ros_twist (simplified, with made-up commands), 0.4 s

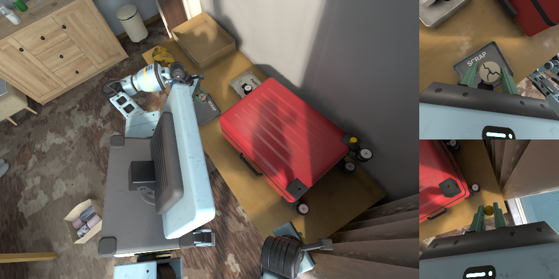R 508 -185 315, 41 13 -90, 30 -95 0, 19. L 237 537 122, 37 -17 -91, -39 -92 1, 47. Base. Camera 366 -186 1068, -11 45 -89, 98 -10 -17

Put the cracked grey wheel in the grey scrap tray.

right_twist: {linear: {x: 0.000, y: 0.000, z: 0.000}, angular: {x: 0.00, y: 0.00, z: 0.00}}
right_gripper: {position: 0.000}
left_twist: {linear: {x: 0.000, y: 0.000, z: -0.035}, angular: {x: 0.00, y: 0.00, z: 0.00}}
left_gripper: {position: 0.037}
cmd_vel: {linear: {x: 0.000, y: 0.000}, angular: {z: 0.000}}
